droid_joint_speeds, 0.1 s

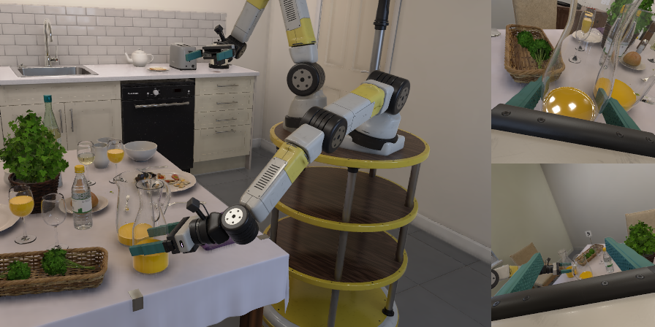R joints 70 4 -11 140 79 90 34, 380 -389 468, 94 32 -7, 31 -94 -11, 110. L joints 4 92 2 36 79 52 56, 882 -67 70, 43 -83 -34, -89 -46 0, 89. Camera 1508 781 656, -72 -61 -33, -66 75 6

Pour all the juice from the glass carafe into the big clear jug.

[0.00, 0.00, 0.00, 0.00, 0.00, 0.00, 0.00, 0.00, 0.00, 0.00, 0.00, 0.00, 0.00, 0.00, 0.00, 0.29]
